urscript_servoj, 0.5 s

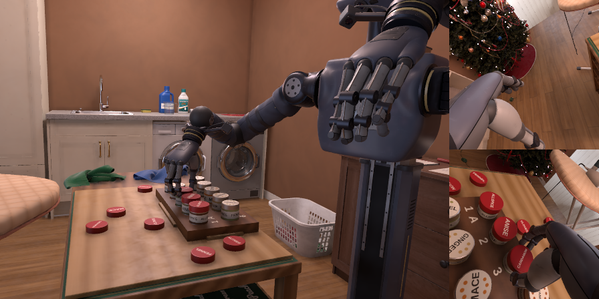R joints 5 57 -6 122 55 -70 14, 467 -306 80, 0 5 -100, 95 31 1, 49, tips 15 15 124, 25 79 125, 5 78 125, -11 43 56, -22 42 51. L joints 87 53 -62 112 66 -93 53, 545 225 302, 0 0 -100, -100 0 0, 96, tips 15 12 123, 21 -106 124, 4 -106 125, -13 -107 122, -28 -104 102. Torso joints 632. Base. Camera 956 428 334, -64 -75 -16, -76 65 4
servoj([0.0914, 0.9891, -0.1056, 2.1248, 0.9590, -1.2169, 0.2387]) # right
rq_move(125) # right
set_thumb([0.015, 0.015, 0.124]) # right
set_index([0.025, 0.079, 0.125]) # right
set_middle([0.005, 0.078, 0.125]) # right
set_ring([-0.011, 0.043, 0.056]) # right
set_little([-0.022, 0.042, 0.051]) # right
servoj([1.5125, 0.9194, -1.0901, 1.9567, 1.1559, -1.6225, 0.9254]) # left
rq_move(0) # left
set_thumb([0.015, 0.012, 0.123]) # left
set_index([0.021, -0.106, 0.124]) # left
set_middle([0.004, -0.106, 0.125]) # left
set_ring([-0.013, -0.107, 0.122]) # left
set_little([-0.028, -0.104, 0.102]) # left
set_torso([0.632])
set_base([0.000, 0.000, 0.0000])

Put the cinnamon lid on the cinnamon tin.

servoj([0.2320, 0.9786, -0.1586, 2.0842, 0.9796, -1.2913, 0.2448]) # right
rq_move(99) # right
set_thumb([0.015, 0.010, 0.124]) # right
set_index([0.023, 0.083, 0.125]) # right
set_middle([0.006, 0.084, 0.125]) # right
set_ring([-0.010, 0.041, 0.063]) # right
set_little([-0.022, 0.041, 0.057]) # right
servoj([1.5120, 0.9192, -1.0904, 1.9550, 1.1557, -1.6216, 0.9242]) # left
set_base([0.000, 0.000, 0.0003])
